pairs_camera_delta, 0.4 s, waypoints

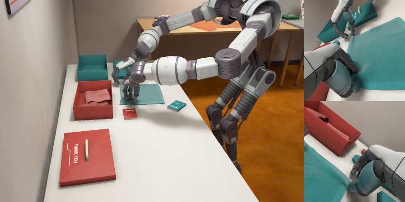R -201 -128 1842, -18 89 42, -93 -2 -35, 20, tips 21 38 153, 30 78 155, 6 78 154. L -116 -7 1645, -4 88 48, 51 43 -74, 28, tips 22 -38 151, 30 -85 153, 6 -87 153. Base. Camera 789, 2 -88 -47

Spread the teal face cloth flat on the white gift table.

R: position x=+23 y=+3 z=-4 rotation rx=+0.8 ry=+14.2 rz=+1.5 grip=+2 thumb thumb_x=+0 thumb_y=-1 thumb_z=+0 index index_x=+0 index_y=+1 index_z=+0 middle middle_x=+0 middle_y=+1 middle_z=+0 | L: position x=+0 y=+1 z=+1 rotation rx=+0.1 ry=+0.0 rz=+0.1 grip=-1 thumb thumb_x=+0 thumb_y=+1 thumb_z=+2 index index_x=+0 index_y=+2 index_z=+1 middle middle_x=+0 middle_y=+3 middle_z=+1 | base forward=+0 left=+0 turn_left=+0.0
